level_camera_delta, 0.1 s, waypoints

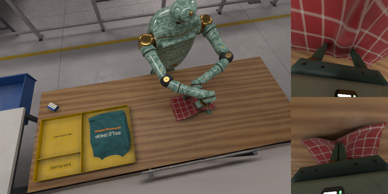R 388 1051 393, 1 100 0, -93 1 -36, 2. L 342 1116 520, -1 100 0, -93 -1 -38, 75. Base. Camera 1137, -2 91 42, 100 3 0

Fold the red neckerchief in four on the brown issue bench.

R500500500500501500498 L500501500500500500498 B500500501
